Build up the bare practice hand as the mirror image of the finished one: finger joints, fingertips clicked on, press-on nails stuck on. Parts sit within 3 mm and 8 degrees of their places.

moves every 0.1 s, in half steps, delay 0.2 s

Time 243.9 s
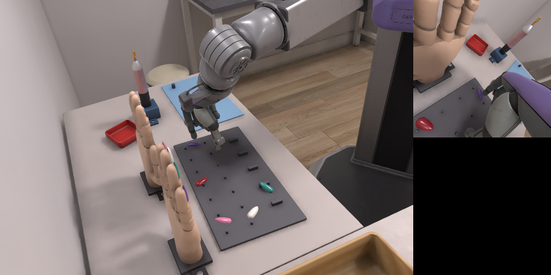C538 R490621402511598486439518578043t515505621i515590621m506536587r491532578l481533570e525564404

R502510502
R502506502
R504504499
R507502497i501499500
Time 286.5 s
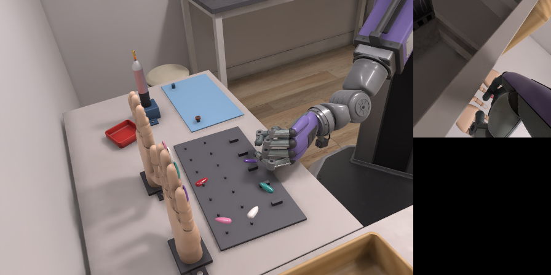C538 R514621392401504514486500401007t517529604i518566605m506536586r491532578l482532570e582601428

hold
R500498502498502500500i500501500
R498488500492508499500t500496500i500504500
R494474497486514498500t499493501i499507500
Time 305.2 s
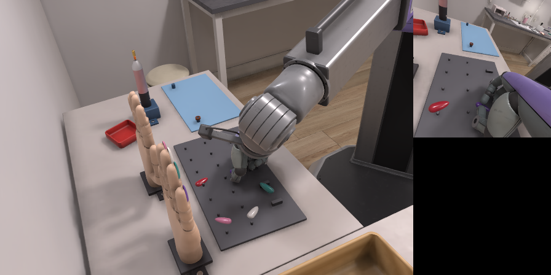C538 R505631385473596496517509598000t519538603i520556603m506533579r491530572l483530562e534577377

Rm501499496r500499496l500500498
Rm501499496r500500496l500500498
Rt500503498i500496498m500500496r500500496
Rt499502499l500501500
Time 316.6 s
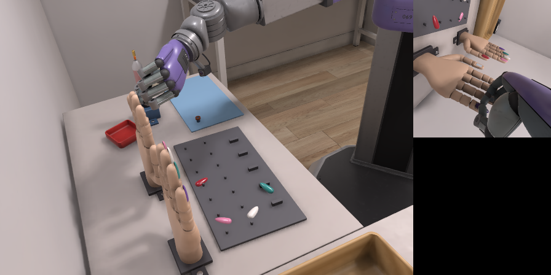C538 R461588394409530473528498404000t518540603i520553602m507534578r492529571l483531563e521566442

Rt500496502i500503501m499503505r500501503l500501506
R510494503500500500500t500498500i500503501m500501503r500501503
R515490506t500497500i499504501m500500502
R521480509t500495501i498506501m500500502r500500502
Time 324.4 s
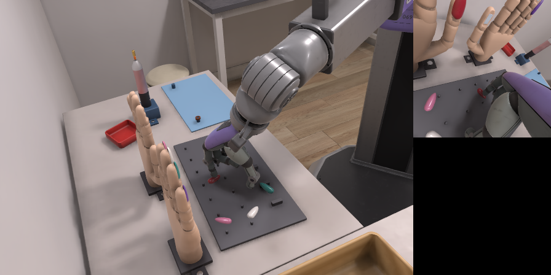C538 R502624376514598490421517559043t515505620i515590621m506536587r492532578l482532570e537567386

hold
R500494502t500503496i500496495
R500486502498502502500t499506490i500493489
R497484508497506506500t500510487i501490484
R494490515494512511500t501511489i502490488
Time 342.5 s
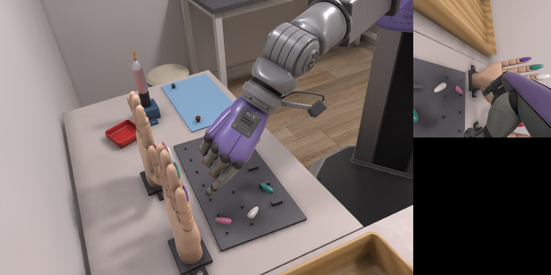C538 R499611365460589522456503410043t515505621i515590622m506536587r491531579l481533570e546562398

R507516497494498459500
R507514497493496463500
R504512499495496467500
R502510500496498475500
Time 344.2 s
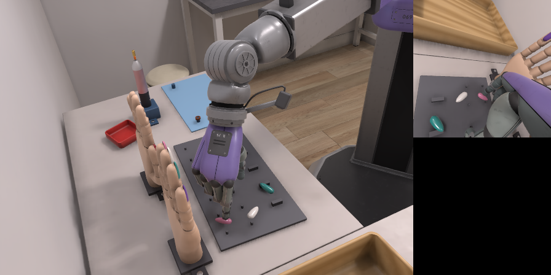C538 R503623364506598516463517409043t515505621i515590622m506536587r491531579l481533570e526565398

R502504502
R506502503
R510500503
R513500506
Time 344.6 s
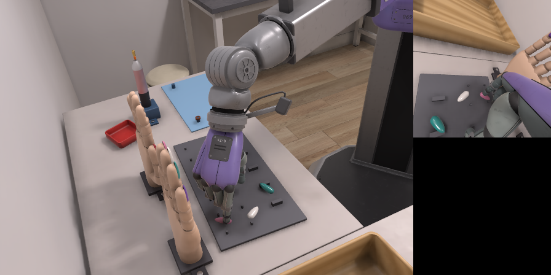C538 R503625363506599516463517409043t515505621i515590622m506536587r491531579l481533570e526567398

R515500510
R514500516i501499499
R511500522
R507500523
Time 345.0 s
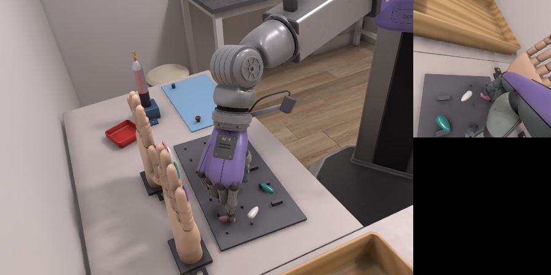C538 R505625364506599516463517409043t515505621i515590622m506536587r491531579l481533570e528567399

R505500523
R505500523
R505500523i500500501
R505498523
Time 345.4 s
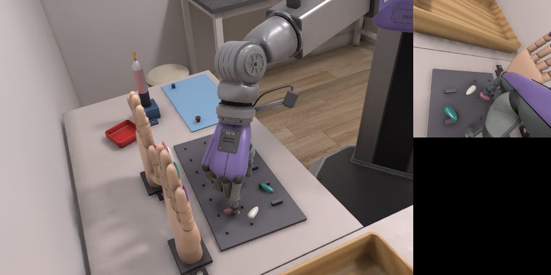C538 R506625368506599516463517409043t515505621i516590620m506536587r491531579l481533570e530567403

R509498522
R513500518
R516500517i500499500
R516500515
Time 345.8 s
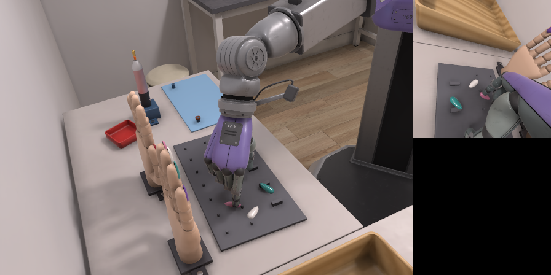C538 R507625373506599516463517409043t515505621i515590621m506536587r491531579l481533570e531567407

R518500515
R518500515
R518500517i500499500
R516500517
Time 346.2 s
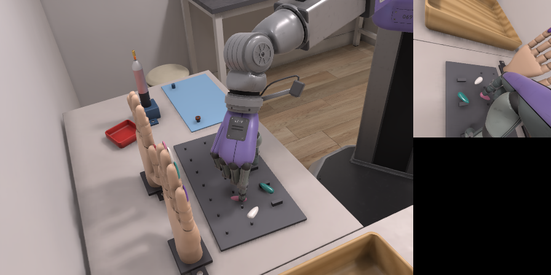C538 R511625376506599516463517409043t515505621i515590621m506536587r491531579l481533570e535567410

R516500515
R514500512
R511500510
R505500507i500501500
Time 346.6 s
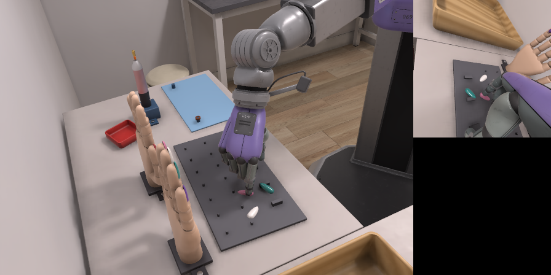C538 R514625379506599516463517409043t515505621i515589621m506536587r491531579l481533570e538567413

hold
hold
hold
R498490500498498498500t500503496i500497495
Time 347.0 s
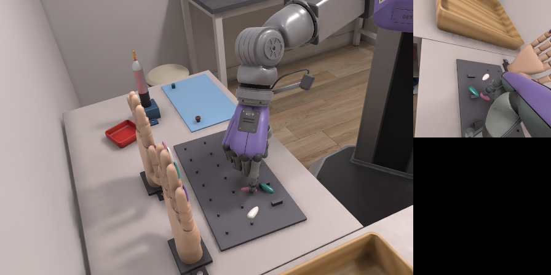C538 R515625380506599516463517409043t515505621i515590621m506536587r491531579l481533570e539567414

R492482497497496495500t500506490i500493490
R481486489492494489500t500510487i501491485
R470498481487492480500t501511489i502490488
R463506476483490475500t501510492i502490493
R463508476483490477500t501510496i501490498
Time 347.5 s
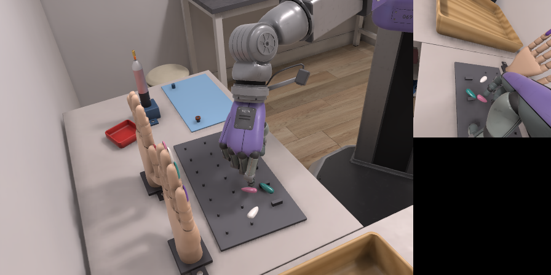C538 R514623379509599513466516407033t516512612i515583612m506536587r491531579l481533570e536566414

R472508482487492482500t501510497i501490499
R484508487490494486500t501510499i501495500
Rt501504499i501495499
Rt500499500i500496499
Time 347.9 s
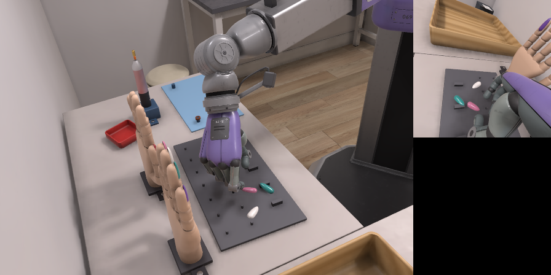C538 R508624374524597504475511404014t517524605i517571606m506536587r491531579l481533570e520570413

Rt500499500
Rt500501500
Ri500500501
Rt500501499i500497499m500499498r501500497l501500499
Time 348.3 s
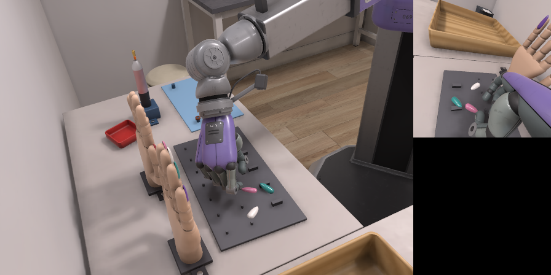C538 R507625373527596502476509403008t518528604i518565605m506536587r491531579l481533570e518571413

R506504499t500502500i500499500m500500501r500500499l501500501
R519512497t500502500i500498499m500500499r500500499l501500500
R525518498t500500501i500501500m500501501l500500501
R518520499t500501500
R510518500
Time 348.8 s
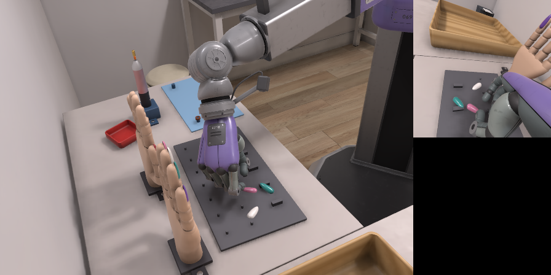C538 R508626372527596503476509403004t518531604i518564605m506536586r491531578l482532570e519572412

R504516501
R502512500i500499500
R500510500
R502508502500498498500t500499500
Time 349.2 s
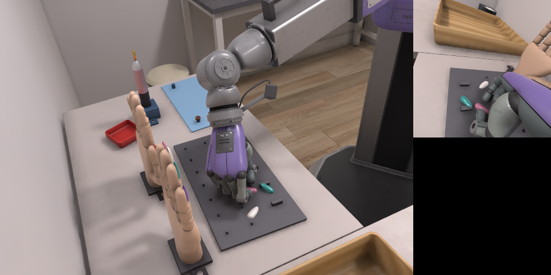C538 R511630372527596503476509403004t518532604i518565605m506536586r491531578l482532570e521576412

R502506502
Rt500503500i500499501
Rt500505500i500497501
hold
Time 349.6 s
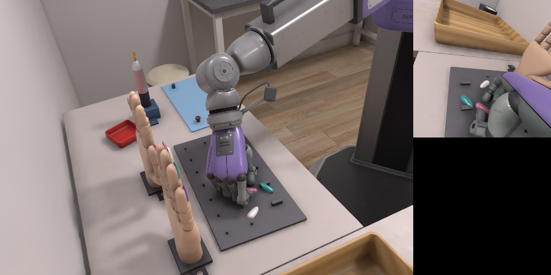C538 R511631372528596502477509403003t518531604i519563603m506536586r491531578l481532570e521577412

Rt500503500i500497501
Rt500502500i500497501
Rt500502501i500497501
Rt500500501i500501501
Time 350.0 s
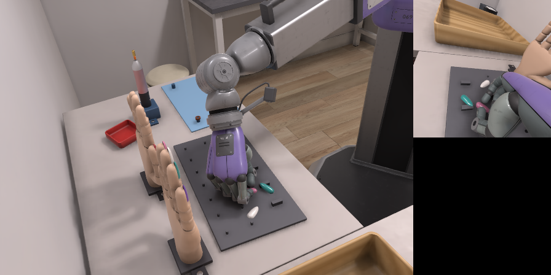C538 R511631372528596503477509403000t518536603i519558603m506536586r491531578l481532570e521577412

Rt500501499i500499500m500499499r500500499l501500500
Rt500503497i501496498m500498496r500499496l501499496
Rt500504498l502499496
Rt500505498i501495498m500498496r500499496
Rm500498496r500499496l502500496
Rm500498496r500499496
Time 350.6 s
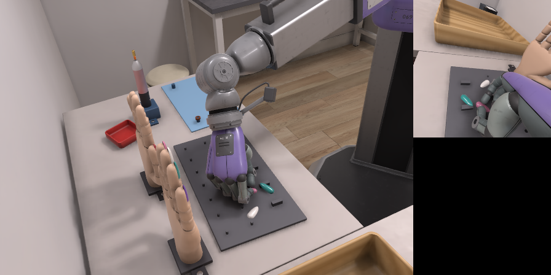C538 R511631372528596503477509403000t518537603i519558603m506535583r491530575l482531566e521577412

Rm500499496r500499496l501500496
Rm501499496r500499496l501499496
Rm501499496r500499496
Rm500499496r500499496l500500497
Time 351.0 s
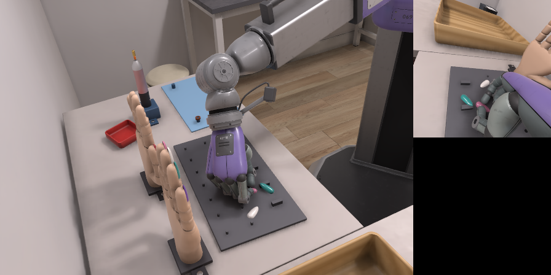C538 R511631372528596503477509403000t518537604i519558603m506533578r491529571l483531562e521577412

Rt500504498m500499496r500499496
Rt500503498m500500497r500500496l500501498
Ri500496499
R502502500t499502499m500501499r500501498l501500501
R502500500i500497499m500501501r500501499l501500503
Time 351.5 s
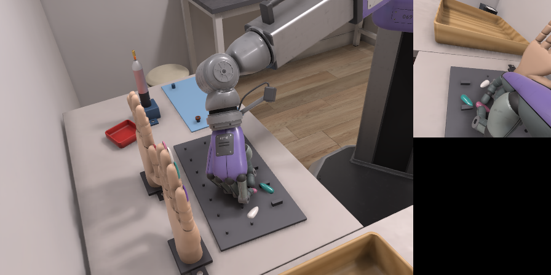C538 R511631372528596503477509403000t518537604i519558603m507532573r492528566l483531557e521577412

R500498502t500502499m500501502r500501500l500500504
R500496502m500501503r500501500
R502492502t500501499m500501503r500501501l500500504
R502488500m500500503r500500501
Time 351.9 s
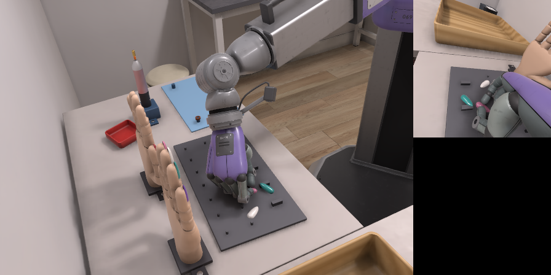C538 R511631372528596503477509403000t518537604i519558603m507533574r492529567l483531559e521576412

R502486500r500500501l501500503
R500484500m500500502
R500488502
hold
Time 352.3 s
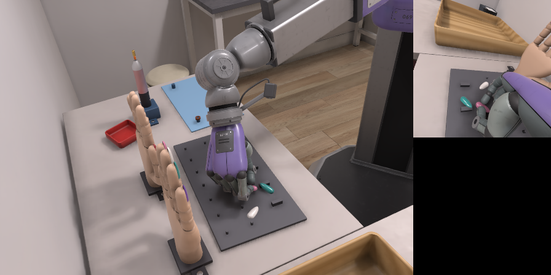C538 R511629372528596503477510403000t518537604i519557603m507533577r492530570l483531562e521575412

hold
hold
R500490500499500504500
R500480502499498510500
R495472503499494518500
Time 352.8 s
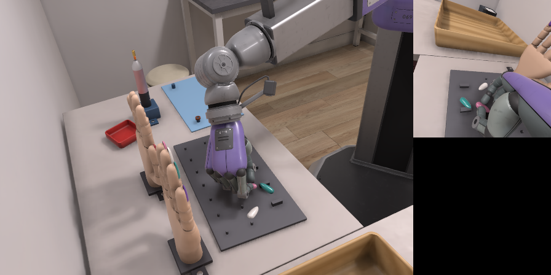C538 R511628372528596503477509403000t518537604i519557603m507533578r492530570l483531562e521574412

R491466505498492526500
R487462506499490532500
R483458508499490536500
R478458509498490538500
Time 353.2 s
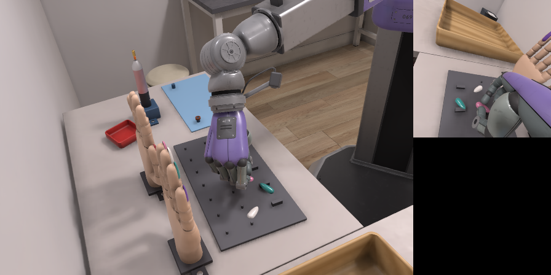C538 R509622373514599503480505402000t518537604i519557603m507533578r492530570l483531562e524569413

R476458509498488538500
R476460509498488538500
R476462509498488538500
R476462509498490538500
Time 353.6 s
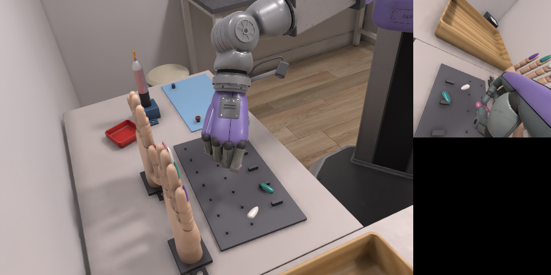C538 R503614374487599501487500401000t518537604i519557603m507533578r492530570l483531562e530562415

R474462508498490538500
R474462510498488538500
R472464510499488536500
R472466510498490538500
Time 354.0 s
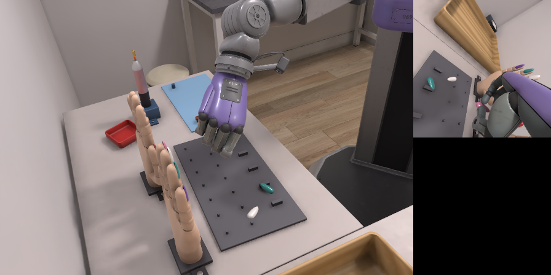C538 R497606375461592498496496400000t518537604i519557603m507533578r492530570l483531562e535558418

R473466508498490538500
R473466508498488538500
R470466510498488538500
R470468510498490538500
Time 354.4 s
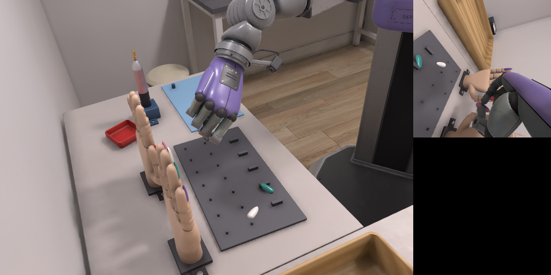C538 R491599377439579493505495400000t518537604i519557603m507533578r492530570l483531562e538557421

R469470507498488538500
R467470507498488538500
R467470507498488538500
R467472505498488538500
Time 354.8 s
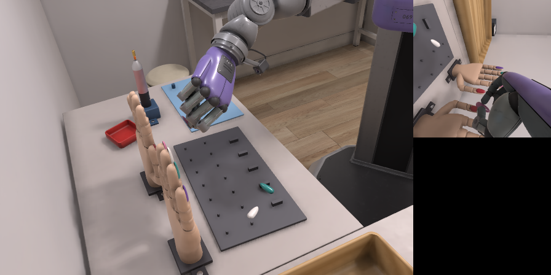C538 R483592378421560486514497401000t518537604i519557603m507533578r492530570l483531562e538557425

R465474505498488538500
R465478505499492534500
R467482501500492530500
R472490496501494522500
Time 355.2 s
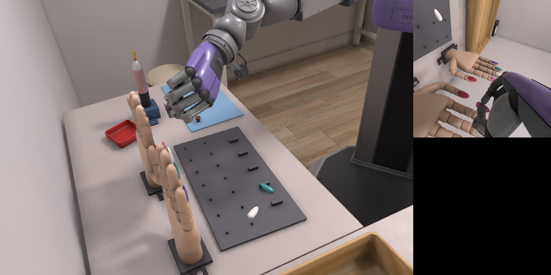C538 R476586379410538479523500403000t518537604i519557603m507533578r492530570l483531562e536560428

R477494494500496512500
R486498496
R494498499
R500498500
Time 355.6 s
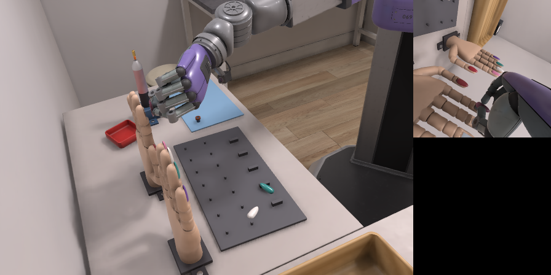C538 R470583378407526476526503403000t518537604i519557603m507533578r492530570l483531562e531563428

hold
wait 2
R498498500498500500500
R494496497
R490496497
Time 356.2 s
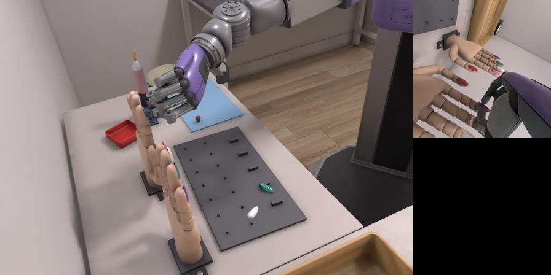C538 R470583377407526476526503403000t518537604i519557603m507533578r492530570l483531562e531563428

R492498499
R494498499
R496498499
R496498499
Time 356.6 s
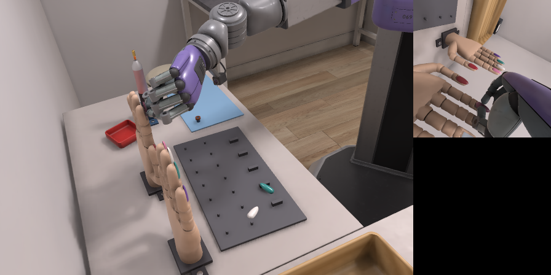C538 R468583377407526476526502403000t518537604i519557603m507533578r492530570l483531562e529563427

hold
R498498500
hold
hold
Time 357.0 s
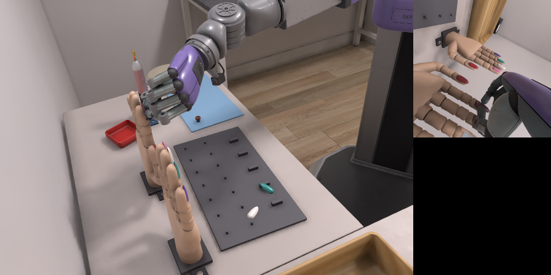C538 R467583376407526476526502403000t518537604i519557603m507533578r492530570l483531562e528563427

R502498502
hold
R504498503
R506498503
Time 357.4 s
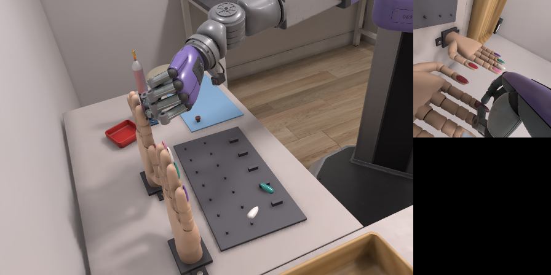C538 R468583376407526476526502403000t518537604i519557603m507533578r492530570l483531562e528563427

Rt499502499i501497498r499500500l500500502
R504500503t500502500i500498500
Rt500502500i500499500
Rt500502501i500499501m499503509r500502507l499502508
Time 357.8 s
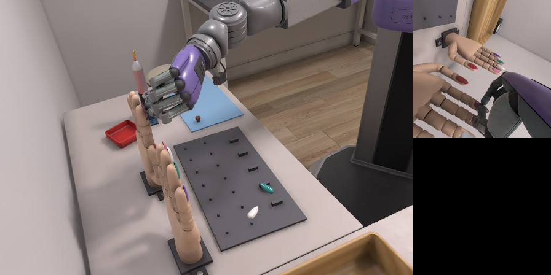C538 R468583377407526476526502403000t518538603i520555602m507533578r492530570l483531562e529563427

Rt500504501i500499500
hold
Rt500497500i499504501
Rt500492500i499508502
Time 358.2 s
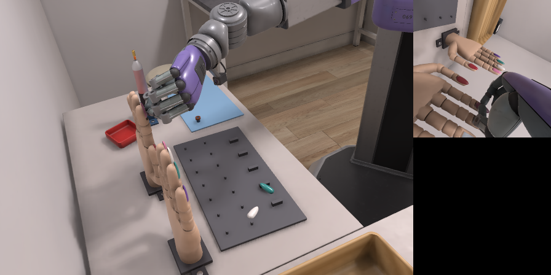C538 R468583377407526476526502403000t517541604i520554603m506535585r492531577l482532569e529563427

R502498500t500491501
R504498503t500495500
R508496503t500499500
R511492506t500497499i499504500
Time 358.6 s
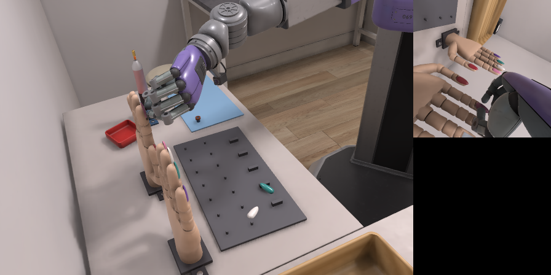C538 R469583377407526476526502403000t517534605i519561604m506536586r492532578l481533570e529563427

R519486507
R523478509
R523476509
R515484506
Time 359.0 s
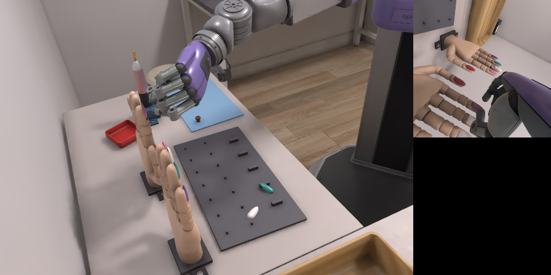C538 R471582378407526476526502403004t518531604i518565605m506536587r492532578l481533570e531562428

hold
hold
R506496503497500495500t500499500i500501500
R514494504495500491500t500495500i500504500
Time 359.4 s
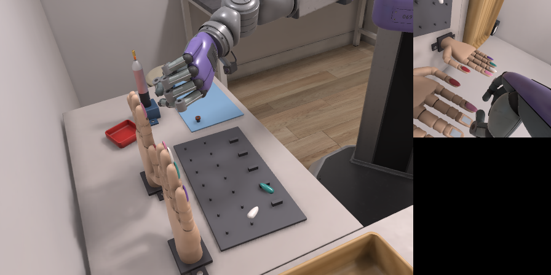C538 R474579379407526476526502403005t518530604i518565605m506536587r492532578l482533570e534560429

R520494503492500483500t499492501i499508501
R522496499490500474500t499490502i499510501
R525502496489500466500t498490503i498511501
R526506492488502462500t498489506i498511506
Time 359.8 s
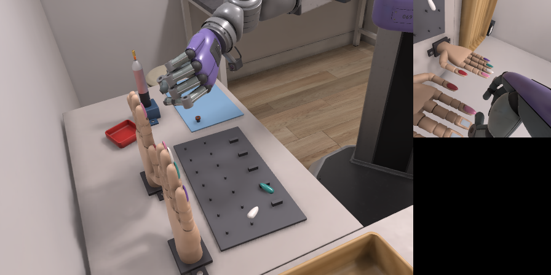C538 R477579379409533474526496403014t517525604i518570605m506536587r492532578l482533570e536558430

R524508489490502460500t498488510i498511511
R522508489492504460500t499489512i499511514
R522508489492506460500t501492510i500505510
R522510487494508459500t500496506i500503505
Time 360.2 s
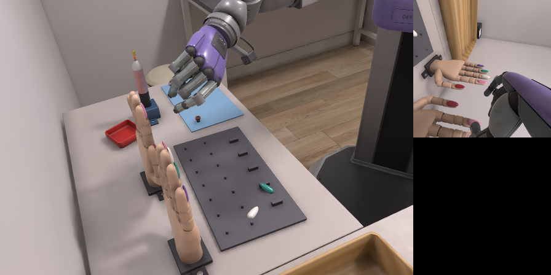C538 R482581377421554472522483404035t515511613i515585614m506536587r492532578l482533570e536555430

R520510487494508459500i500501501
R520512487496510459500
R520512489498512461500
R518510487498514461500
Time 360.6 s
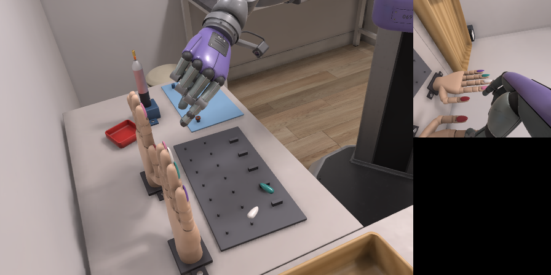C538 R487584374437573474510474404043t515505621i515590621m506536587r492532578l482533570e535552427

R516510486500516462500
R516512486500516462500
R518514487502518462500
R518514489503520464500
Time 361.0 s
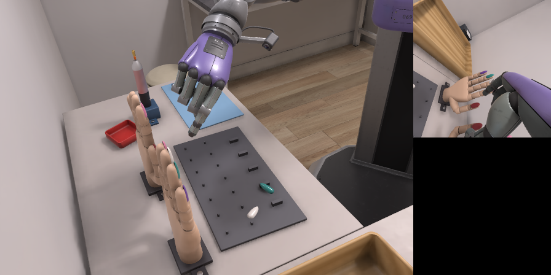C538 R491587372457588479493473404043t515505621i515590621m506536587r492532578l482533570e533549423

R516512488503522466500
R516512486503524466500
R516514486505524466500
R516514486507526469500
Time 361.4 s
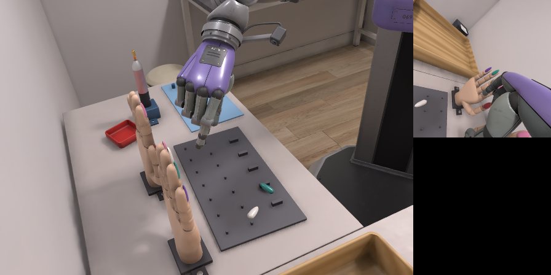C538 R495591369478596485473479406043t515505621i515590621m506536587r492532578l481533570e532548418

R514514488506528471500
R516514488506528471500
R516514486508530473500
R516514488508530475500
